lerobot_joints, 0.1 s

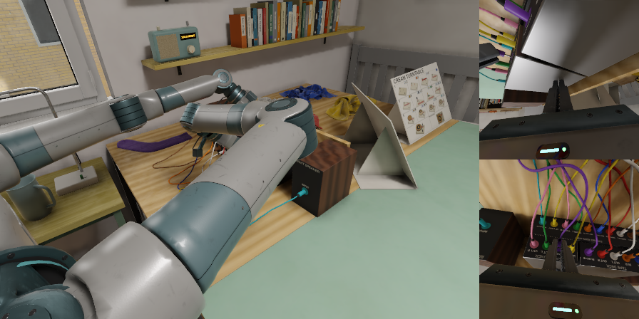R joints 95 4 -103 86 54 -88 105, 749 24 128, 64 -22 -74, 33 94 0, 10. L joints 86 9 -74 36 108 -62 -50, 889 -8 176, 29 -67 -68, 92 39 1, 3. Torso joints 669. Base. Camera 98 -420 595, 69 50 -53, 56 -83 -7
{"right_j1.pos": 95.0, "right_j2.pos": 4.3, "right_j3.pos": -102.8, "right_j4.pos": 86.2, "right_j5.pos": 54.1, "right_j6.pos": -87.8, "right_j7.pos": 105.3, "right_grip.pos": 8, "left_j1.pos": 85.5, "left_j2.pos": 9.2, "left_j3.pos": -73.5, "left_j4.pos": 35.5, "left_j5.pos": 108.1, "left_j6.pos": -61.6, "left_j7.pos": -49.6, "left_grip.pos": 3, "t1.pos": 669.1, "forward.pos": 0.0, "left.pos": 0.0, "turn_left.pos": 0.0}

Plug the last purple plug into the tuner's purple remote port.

{"right_j1.pos": 95.1, "right_j2.pos": 4.1, "right_j3.pos": -102.8, "right_j4.pos": 85.3, "right_j5.pos": 53.8, "right_j6.pos": -87.4, "right_j7.pos": 104.7, "right_grip.pos": 0, "left_j1.pos": 85.0, "left_j2.pos": 7.7, "left_j3.pos": -74.1, "left_j4.pos": 32.6, "left_j5.pos": 107.8, "left_j6.pos": -62.5, "left_j7.pos": -50.8, "left_grip.pos": 5, "t1.pos": 668.0, "forward.pos": 0.0, "left.pos": 0.0, "turn_left.pos": 0.0}
